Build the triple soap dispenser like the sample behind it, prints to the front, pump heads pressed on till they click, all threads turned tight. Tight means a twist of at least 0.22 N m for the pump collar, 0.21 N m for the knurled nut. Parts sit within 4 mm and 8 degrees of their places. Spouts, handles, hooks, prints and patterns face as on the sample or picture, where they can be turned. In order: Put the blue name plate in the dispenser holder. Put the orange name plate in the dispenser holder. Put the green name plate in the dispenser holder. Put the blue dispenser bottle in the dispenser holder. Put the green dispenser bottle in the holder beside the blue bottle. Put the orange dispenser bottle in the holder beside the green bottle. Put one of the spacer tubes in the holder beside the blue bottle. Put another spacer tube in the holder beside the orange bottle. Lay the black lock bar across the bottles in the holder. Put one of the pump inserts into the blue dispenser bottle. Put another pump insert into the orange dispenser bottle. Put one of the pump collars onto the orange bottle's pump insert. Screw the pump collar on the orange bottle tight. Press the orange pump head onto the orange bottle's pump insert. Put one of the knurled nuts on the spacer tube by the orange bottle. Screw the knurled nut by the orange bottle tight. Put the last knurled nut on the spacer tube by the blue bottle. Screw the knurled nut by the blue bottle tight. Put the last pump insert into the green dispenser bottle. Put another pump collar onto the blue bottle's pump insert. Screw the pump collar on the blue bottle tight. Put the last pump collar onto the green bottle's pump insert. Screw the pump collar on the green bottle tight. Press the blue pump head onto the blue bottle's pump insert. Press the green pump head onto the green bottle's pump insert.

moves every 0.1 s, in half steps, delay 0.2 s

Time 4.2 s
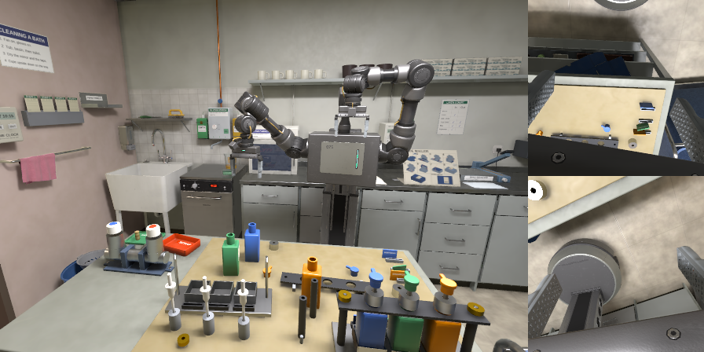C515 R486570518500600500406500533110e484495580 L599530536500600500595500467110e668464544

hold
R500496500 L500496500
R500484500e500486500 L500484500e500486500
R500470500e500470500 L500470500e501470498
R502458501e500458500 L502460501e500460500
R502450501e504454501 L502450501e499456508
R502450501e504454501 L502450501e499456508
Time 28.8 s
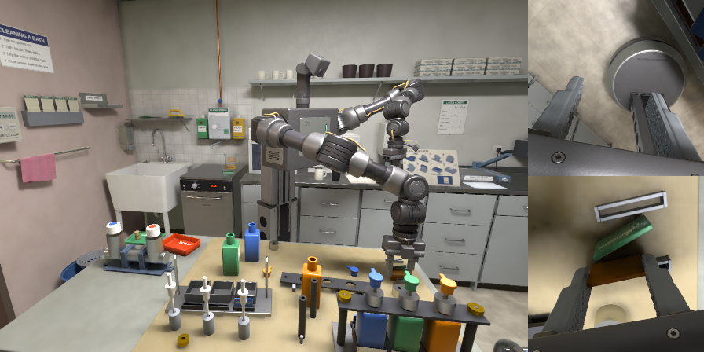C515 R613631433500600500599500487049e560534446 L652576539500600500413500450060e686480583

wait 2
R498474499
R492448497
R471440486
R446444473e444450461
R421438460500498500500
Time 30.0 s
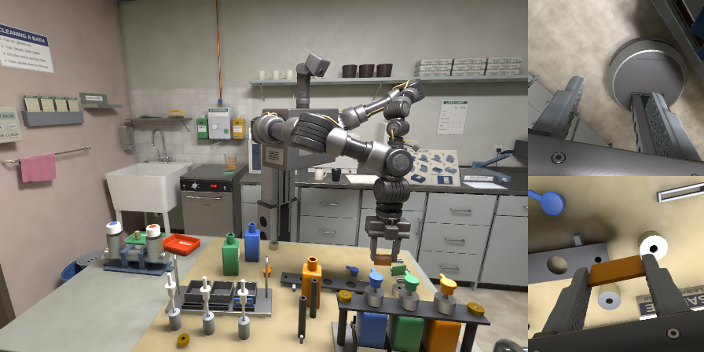C515 R588607420500600500599500489049e529513430 L652576539500600500413500450060e686480583

R387442459e396438496
R382450461
R377466464501498503500
R372478466
R371492468500498500500
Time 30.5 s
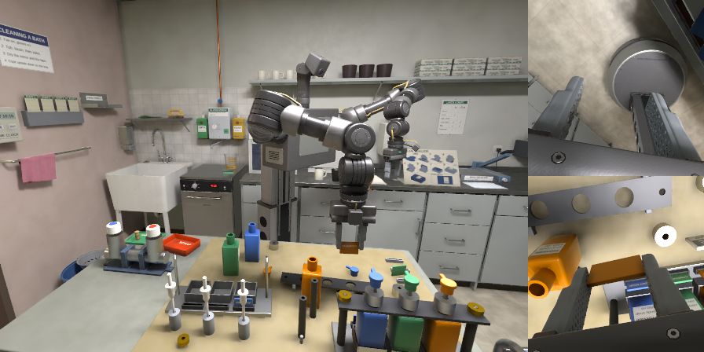C515 R556591409501600500599499490049e499502429 L652576539500600500413500450060e686480583

R368502471
R371512476499498502500e403512524
R371524481e408518527
R372532483
R371540487500498500500
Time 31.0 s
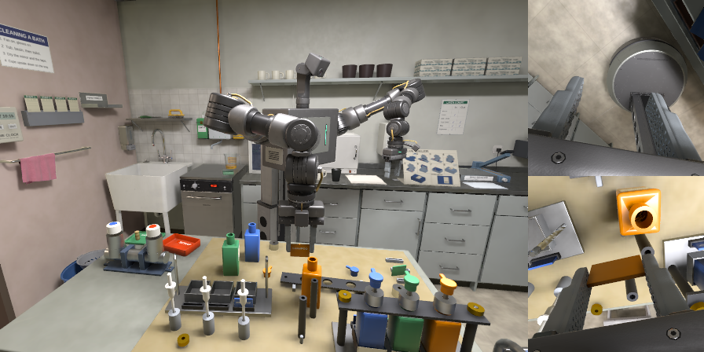C515 R524591402501600500600499492049e475504433 L652576539500600500413500450060e686480583

R374546490
R375552495
R377556495499498502500
R382558499
R384562504
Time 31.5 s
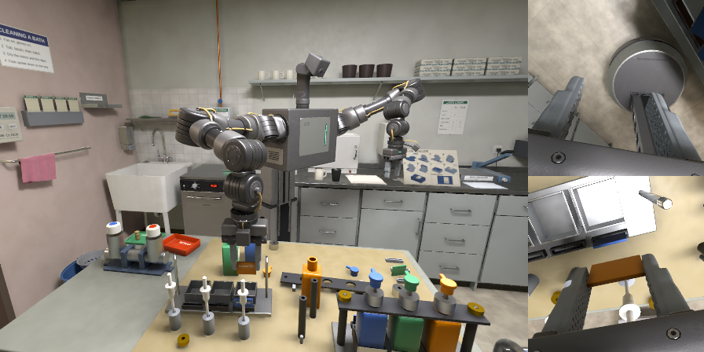C515 R486604398501600501600499493049e450516444 L652576539500600500413500450060e686480583

R390564506
R410552505
R435536503497498501500
R467518503
R493504502
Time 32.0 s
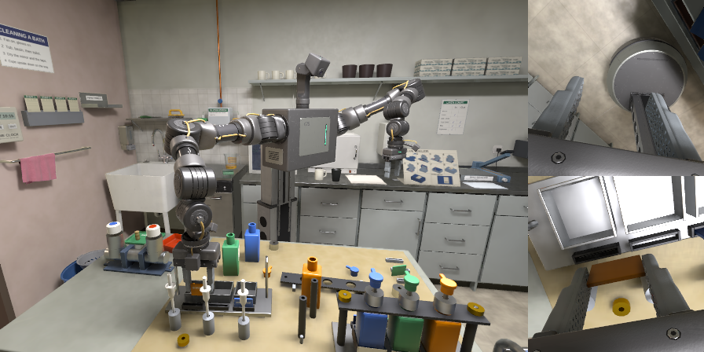C515 R458619399500600500600500494049e441523451 L652576539500600500413500450060e686480583

hold
hold
hold
hold
R500510500503500499500
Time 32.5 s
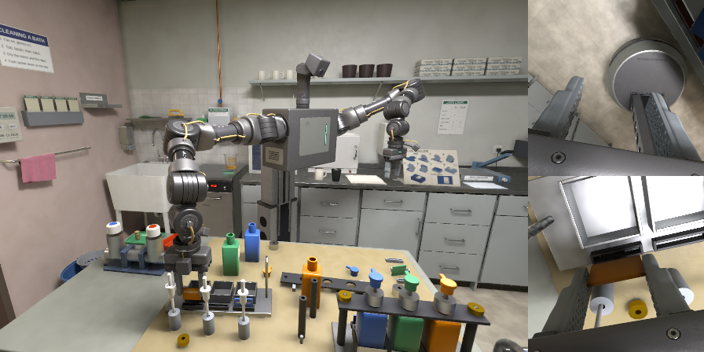C515 R455621399500600500600500495049e440523452 L652576539500600500413500450060e686480583

R502518501
R500520500
R500518500
R500518500
R499518502
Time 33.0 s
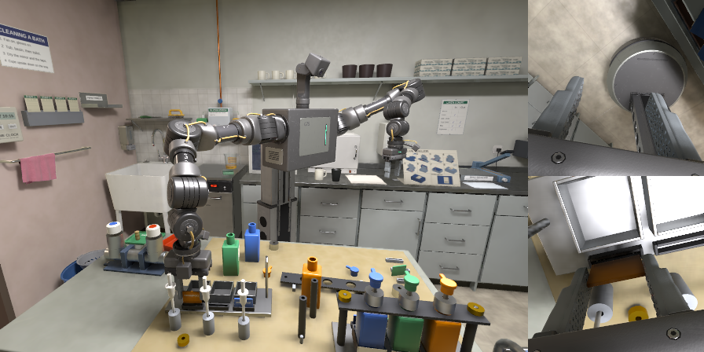C515 R455624399500600501600500495049e442523450 L652576539500600500413500450060e686480583

R500512500
hold
hold
hold
R499500502500500500510
